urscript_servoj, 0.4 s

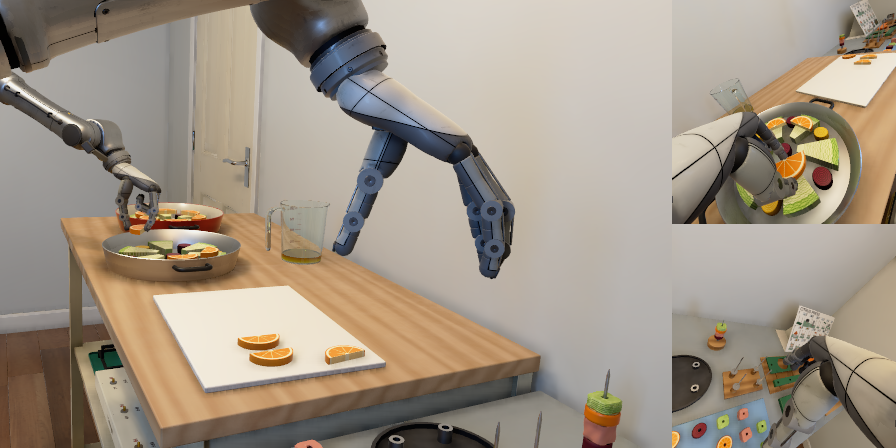R joints -5 95 25 88 -110 82 -139, 501 -662 273, 0 0 -100, 71 -71 0, 104, tips 9 -10 133, 25 112 135, 7 113 135, -11 113 131. L joints 48 102 -68 133 89 -25 20, 482 350 91, -12 -23 -96, -88 48 0, 16, tips 15 -28 134, 17 -72 135, 7 -48 68, -11 -46 61. Torso joints 714. Base. Camera 187 -1065 385, 49 85 -19, 87 -49 7
servoj([-0.0825, 1.6620, 0.4280, 1.5403, -1.9169, 1.4349, -2.4216]) # right
rq_move(0) # right
set_thumb([0.009, -0.010, 0.133]) # right
set_index([0.025, 0.112, 0.135]) # right
set_middle([0.007, 0.113, 0.135]) # right
set_ring([-0.011, 0.113, 0.131]) # right
servoj([0.8302, 1.7800, -1.1854, 2.3272, 1.5470, -0.4418, 0.3473]) # left
rq_move(217) # left
set_thumb([0.015, -0.028, 0.134]) # left
set_index([0.017, -0.072, 0.135]) # left
set_middle([0.007, -0.048, 0.068]) # left
set_ring([-0.011, -0.046, 0.061]) # left
set_torso([0.714])
set_base([0.000, 0.000, 0.0000])

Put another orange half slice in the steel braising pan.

servoj([-0.0840, 1.6612, 0.4308, 1.5411, -1.9178, 1.4356, -2.4218]) # right
servoj([0.8177, 1.7754, -1.1935, 2.3135, 1.5689, -0.4413, 0.2992]) # left
rq_move(252) # left
set_thumb([0.014, -0.033, 0.133]) # left
set_index([0.018, -0.068, 0.134]) # left
set_middle([0.007, -0.048, 0.071]) # left
set_ring([-0.011, -0.045, 0.063]) # left
set_base([0.000, 0.000, -0.0001])
